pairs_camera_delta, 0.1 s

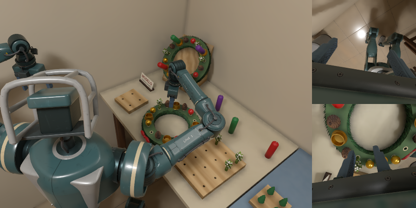R 81 -10 1160, -6 72 69, -21 66 -72, 39. L -501 -64 977, -2 73 68, 98 14 -12, 110. Base. Camera 1716, 2 -73 -68

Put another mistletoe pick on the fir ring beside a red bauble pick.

R: position x=+37 y=+22 z=-22 rotation rx=+0.4 ry=+5.0 rz=+7.5 grip=+9 | L: position x=+0 y=+0 z=+0 | base forward=+0 left=+0 turn_left=+0.0
